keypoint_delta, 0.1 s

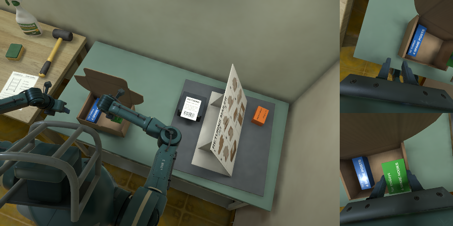R -201 1126 533, 9 97 24, 95 -1 -31, 52. L -457 1105 534, 20 96 18, 97 -16 -19, 31. Base. Camera 1262, 4 90 43, 100 -5 0

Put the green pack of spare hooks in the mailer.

R486536501504499500496500503 L500500500 B500500500
